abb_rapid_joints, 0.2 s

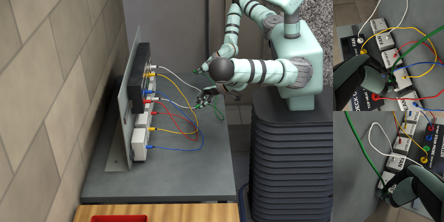R joints 92 87 -124 141 4 -68 74, 438 -300 104, 63 -48 -61, 60 80 0, 2, tips 9 29 103, 14 49 105, 6 38 53. L joints 108 46 -112 140 55 -107 98, 433 106 154, 63 48 -61, -61 80 0, 2, tips 12 -29 104, 13 -50 105, 6 -37 53. Torso joints 247. Base. Camera 419 1623 1117, 9 -83 -54, -100 -6 -7
T_ROB_R: MoveAbsJ [92.2,87.3,-124.5,140.5,4.0,-68.3,73.6], vmax, fine, tool0;
T_ROB_R: g_MoveTo 1.8;
T_ROB_R: Set_thumb [8.5,28.9,103.4];
T_ROB_R: Set_index [13.5,49.0,104.7];
T_ROB_R: Set_middle [5.6,37.6,53.2];
T_ROB_L: MoveAbsJ [108.3,45.9,-112.5,140.5,54.8,-107.2,98.0], vmax, fine, tool0;
T_ROB_L: g_MoveTo 1.9;
T_ROB_L: Set_thumb [12.3,-28.9,103.8];
T_ROB_L: Set_index [13.2,-49.8,104.8];
T_ROB_L: Set_middle [5.7,-37.1,53.4];
Set_torso [247.2];
Set_base [0.0,0.0,0.0];

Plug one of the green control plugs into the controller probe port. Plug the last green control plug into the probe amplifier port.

T_ROB_R: MoveAbsJ [95.6,90.2,-125.2,137.7,-3.9,-52.5,66.7], vmax, fine, tool0;
T_ROB_R: g_MoveTo 0.0;
T_ROB_R: Set_thumb [14.7,54.8,91.4];
T_ROB_R: Set_index [18.9,23.1,90.9];
T_ROB_R: Set_middle [5.6,37.6,53.1];
T_ROB_L: MoveAbsJ [111.5,48.9,-111.1,138.4,46.7,-91.4,84.7], vmax, fine, tool0;
T_ROB_L: g_MoveTo 0.0;
T_ROB_L: Set_thumb [15.6,-54.6,92.0];
T_ROB_L: Set_index [18.7,-24.0,91.7];
T_ROB_L: Set_middle [5.7,-37.1,53.3];
Set_base [-0.1,0.0,0.0];
